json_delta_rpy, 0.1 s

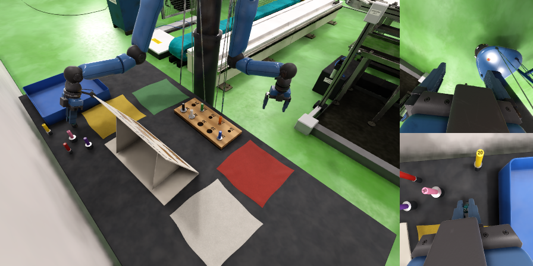R 594 -528 50, 41 -21 -89, -46 -89 0, 13. L 250 440 32, 0 0 -100, 0 -100 0, 94. Base. Camera 1181 192 786, -65 -11 -75, -20 98 3

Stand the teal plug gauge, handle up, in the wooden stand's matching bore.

{"right": {"position": {"x": -1.0, "y": 0.9, "z": 12.3}, "grip": 0.00}}
